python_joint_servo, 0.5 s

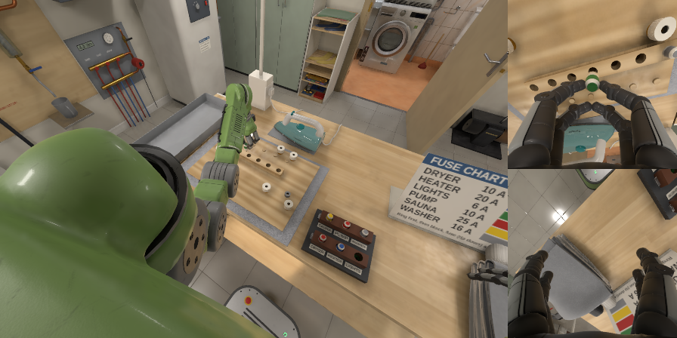R joints 29 -7 88 35 113 156 29, 468 -412 205, 0 1 -100, 58 81 1, 126, tips 18 -74 147, 18 74 147, -18 74 147, -18 -74 147. L joints 29 28 28 56 139 131 1, 590 449 126, 16 -3 -99, 25 97 1, 17, tips 18 16 147, 18 -17 147, -18 -8 144, -18 7 144. Torso joints 814. Base. Head 37 53. Camera 94 46 767, 48 37 -80, 60 -80 0
right.servo_j([0.513, -0.123, 1.535, 0.611, 1.978, 2.726, 0.512])
right.gripper.move(0.126)
right.move_thumb(0.018, -0.074, 0.147)
right.move_index(0.018, 0.074, 0.147)
right.move_middle(-0.018, 0.074, 0.147)
right.move_ring(-0.018, -0.074, 0.147)
left.servo_j([0.506, 0.483, 0.485, 0.969, 2.421, 2.281, 0.019])
left.gripper.move(0.017)
left.move_thumb(0.018, 0.016, 0.147)
left.move_index(0.018, -0.017, 0.147)
left.move_middle(-0.018, -0.008, 0.144)
left.move_ring(-0.018, 0.007, 0.144)
torso.move(0.814)
base.move(0.000, 0.000, 0.000)
head.move(0.648, 0.920)

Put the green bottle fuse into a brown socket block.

right.servo_j([0.513, -0.122, 1.533, 0.612, 1.979, 2.726, 0.513])
left.servo_j([0.302, 0.169, 0.674, 1.213, 2.254, 2.486, 0.080])
left.gripper.move(0.001)
left.move_thumb(0.018, 0.006, 0.143)
left.move_index(0.018, -0.002, 0.141)
left.move_middle(-0.018, -0.005, 0.142)
left.move_ring(-0.018, 0.004, 0.142)
head.move(0.647, 0.920)
